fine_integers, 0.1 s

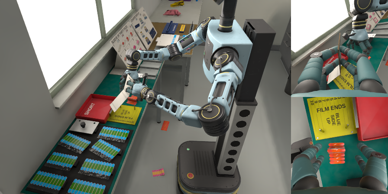R 549 -20 883, 12 32 -94, 95 -32 1, 84, tips 18 -50 131, 19 50 131, -19 50 131, -19 -50 131. L 517 119 1021, 64 -74 -19, -74 -54 -40, 0, tips 19 6 129, 19 -5 129, -19 -4 130, -19 7 129. Base. Camera 334 1084 1675, 9 -79 -60, -100 -8 -3
54891,-1962,88280,-23720,-17037,-4187,8356,1821,-4979,13103,1857,4997,13147,-1857,4966,13090,-1857,-4972,13101,51670,11883,102077,17935,-13337,17910,0,1895,562,12945,1857,-539,12944,-1857,-363,12969,-1857,739,12948,0,0,0

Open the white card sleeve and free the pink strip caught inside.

54382,-1391,88276,-23347,-17305,-4059,8402,1826,-5000,13101,1857,5036,13142,-1857,5045,13136,-1857,-4981,13060,51663,13354,101695,17709,-13911,17692,0,1895,-2034,11183,1857,3351,9252,-1957,3323,9775,-1957,-3077,9842,-8,2,3
